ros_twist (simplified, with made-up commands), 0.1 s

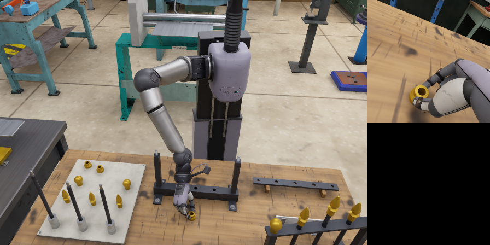R 555 -206 11, 22 35 -91, 85 -53 0, 8, tips 13 25 104, 13 54 105, 6 37 55, -8 34 50. Base. Camera 1177 -276 906, -79 6 -61, 7 100 0

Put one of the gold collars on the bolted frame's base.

twist: {linear: {x: -0.008, y: 0.005, z: 0.081}, angular: {x: 0.01, y: 0.00, z: -0.05}}
gripper: {position: 0.000}
thumb: {thumb_x: 0.000, thumb_y: 0.000, thumb_z: 0.000}
index: {index_x: 0.000, index_y: 0.000, index_z: 0.000}
middle: {middle_x: 0.000, middle_y: 0.000, middle_z: 0.000}
ring: {ring_x: 0.000, ring_y: 0.000, ring_z: 0.000}
cmd_vel: {linear: {x: 0.000, y: 0.000}, angular: {z: 0.00}}
